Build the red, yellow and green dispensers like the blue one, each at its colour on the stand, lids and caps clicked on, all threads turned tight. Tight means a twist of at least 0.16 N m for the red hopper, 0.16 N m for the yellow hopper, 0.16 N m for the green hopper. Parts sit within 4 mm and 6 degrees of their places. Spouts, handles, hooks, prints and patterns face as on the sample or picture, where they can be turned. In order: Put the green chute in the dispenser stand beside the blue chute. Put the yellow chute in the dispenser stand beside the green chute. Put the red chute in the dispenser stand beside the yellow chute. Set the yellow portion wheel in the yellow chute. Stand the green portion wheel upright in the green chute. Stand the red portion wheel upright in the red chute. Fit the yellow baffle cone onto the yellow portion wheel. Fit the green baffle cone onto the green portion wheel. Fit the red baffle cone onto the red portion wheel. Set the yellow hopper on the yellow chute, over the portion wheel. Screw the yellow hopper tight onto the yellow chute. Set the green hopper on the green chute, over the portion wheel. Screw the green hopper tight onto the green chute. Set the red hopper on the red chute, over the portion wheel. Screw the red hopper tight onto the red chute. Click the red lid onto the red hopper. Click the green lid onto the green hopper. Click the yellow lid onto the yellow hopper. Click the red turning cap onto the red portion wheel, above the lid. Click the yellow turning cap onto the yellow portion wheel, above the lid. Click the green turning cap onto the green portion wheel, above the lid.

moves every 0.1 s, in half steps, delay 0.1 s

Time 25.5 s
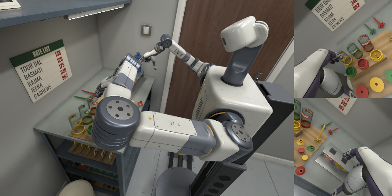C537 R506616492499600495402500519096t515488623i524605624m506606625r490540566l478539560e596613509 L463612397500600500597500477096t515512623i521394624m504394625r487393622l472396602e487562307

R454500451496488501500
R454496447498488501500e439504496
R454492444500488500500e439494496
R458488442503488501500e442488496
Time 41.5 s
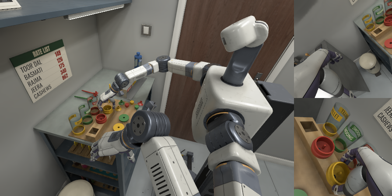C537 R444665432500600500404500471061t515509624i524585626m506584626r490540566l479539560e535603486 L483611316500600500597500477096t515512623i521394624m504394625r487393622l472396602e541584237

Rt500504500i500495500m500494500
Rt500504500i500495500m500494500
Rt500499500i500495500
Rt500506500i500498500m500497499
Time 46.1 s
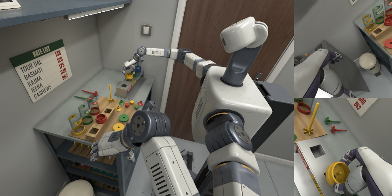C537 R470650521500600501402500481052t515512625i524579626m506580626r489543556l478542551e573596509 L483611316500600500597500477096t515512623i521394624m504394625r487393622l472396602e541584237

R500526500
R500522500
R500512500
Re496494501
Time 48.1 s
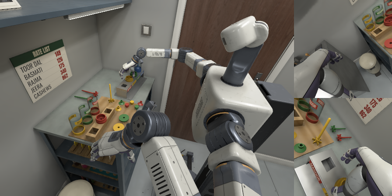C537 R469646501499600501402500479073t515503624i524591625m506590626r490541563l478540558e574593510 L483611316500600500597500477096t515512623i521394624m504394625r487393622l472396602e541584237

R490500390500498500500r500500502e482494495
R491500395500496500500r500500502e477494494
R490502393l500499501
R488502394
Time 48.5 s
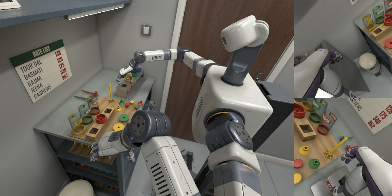C537 R467646479499600501403500477072t515503624i524591625m506590626r490541566l479539559e569592509 L483611316500600500597500477096t515512623i521394624m504394625r487393622l472396602e541584237

R484502395497498499500
R479504395
R473506397500496500500
R466508397e430504465
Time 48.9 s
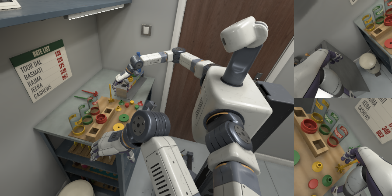C537 R462646457499600500403500475072t515503624i524591625m506590626r490541566l478539560e558594504 L483611316500600500597500477096t515512623i521394624m504394625r487393622l472396602e541584237

R458510400500498500500e426502459
R453510404500498500500
R451514407
R450512406500498500500
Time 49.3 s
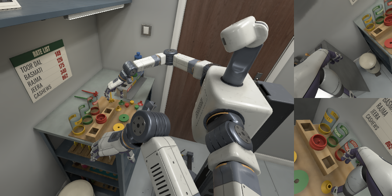C537 R453649436500600501403500474072t515503624i524591625m506590626r490541566l478539560e542595494 L483611316500600500597500477096t515512623i521394624m504394625r487393622l472396602e541584237

R450512406498498501500
R451512407498498501500e434506432
R453514414500498500500e440504430
R456514421e449506433
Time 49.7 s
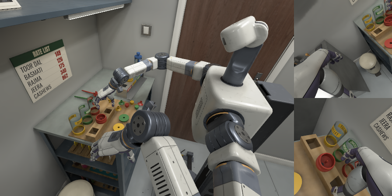C537 R443651417500600500404500472072t515503624i524591625m506590626r490541566l478539560e528597480 L483611316500600500597500477096t515512623i521394624m504394625r487393622l472396602e541584237

R471522447500498500500
R489528476
R498520497
hold
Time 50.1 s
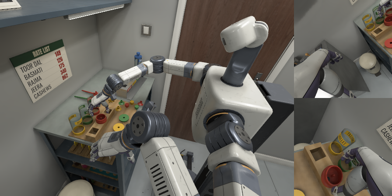C537 R439656410500600500404500472072t515503624i524591625m506590626r490541566l478539560e523600473 L483611316500600500597500477096t515512623i521394624m504394625r487393622l472396602e541584237

hold
hold
R501512497
R503524498
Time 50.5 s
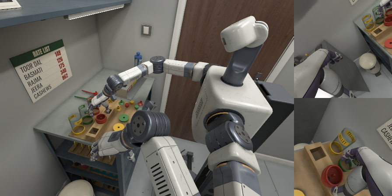C537 R439657410500600500404500472072t515503624i524591625m506590626r490541566l478539560e523600473 L483611316500600500597500477096t515512623i521394624m504394625r487393622l472396602e541584237

R503532498
R502530499t500505500i500495500m500495500
R500528500
R500524500
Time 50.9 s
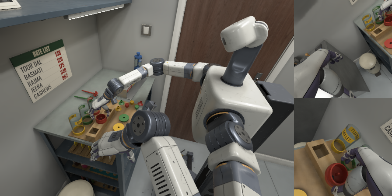C537 R439663409500600500404500472066t515506624i524587625m506587626r490541566l478539560e523604472 L483611316500600500597500477096t515512623i521394624m504394625r487393622l472396602e541584237

R500514500t500504500i500495500m500495500
Rt500504500m500495500
Rt499504500i500495500m500495500
Rt499504500i500495500m500495500
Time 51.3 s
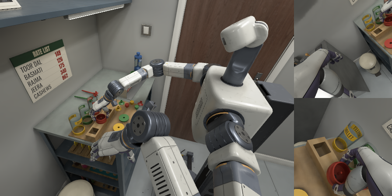C537 R439665409500600500404500472057t515510624i524582626m506582626r490541566l478539560e524605472 L483611316500600500597500477096t515512623i521394624m504394625r487393622l472396602e541584237

Rt500504500i500495500m500499500
Rt500499500i500495500
Rt501506500i500498500m500496499
R500498500t501518498i499493499m500491498r500500498l501501498
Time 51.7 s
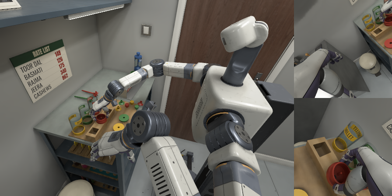C537 R439665409500600500404500472055t515510625i524579626m506580626r490541566l478539560e524605472 L483611316500600500597500477096t515512623i521394624m504394625r487393622l472396602e541584237

R500488500t502529495i499488498m500486496r500500497
R500474500t502530494i499487498m500486496l501501497
R500458500t502531494i499485498m500483496r500500497l501500497e500474507
R500448500r500500497e496466505
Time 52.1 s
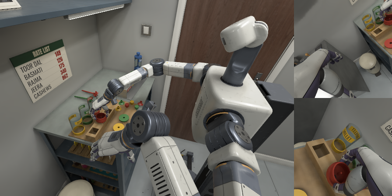C537 R439660410500600500404500472052t515512624i524579625m506580626r490541563l479540557e523602473 L483611316500600500597500477096t515512623i521394624m504394625r487393622l472396602e541584237

R500454500l500500498
R500468500r500500497l500500498
R500484500
Rr500501497l500501498
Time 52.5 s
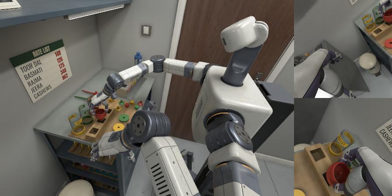C537 R439653410500600500404500472052t514512624i525578626m506580626r490540559l479540554e523598473 L483611316500600500597500477096t515512623i521394624m504394625r487393622l472396602e541584237

hold
Rt503530493r500501498l500501498
R501498502
R505492514
R508484533498502501500t503530494r500501499l500501499
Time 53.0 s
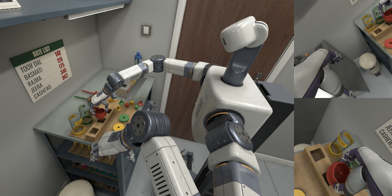C537 R440652410500600500404500472052t515513624i525579626m506580626r490541557l478541552e524598474 L483611316500600500597500477096t515512623i521394624m504394625r487393622l472396602e541584237

R515474560
R522466582501502502500
R526460594501502502500
R527460596500504500500e552472559
